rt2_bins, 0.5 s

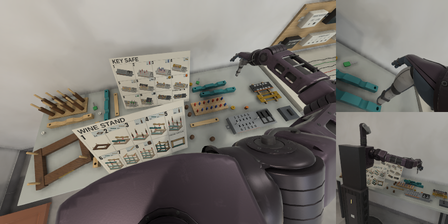R 520 -497 201, 15 0 -99, 97 -18 14, 81, tips 13 -11 103, 20 89 104, 5 90 105, -8 33 56, -18 32 50. Base. Camera 112 -19 643, 44 -10 -89, -23 -97 0

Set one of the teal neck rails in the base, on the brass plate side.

0 135 142 109 128 133 136 57 128 138 129 128 116 129 128 118 128 128 128 128 128 128 128 128 128 128
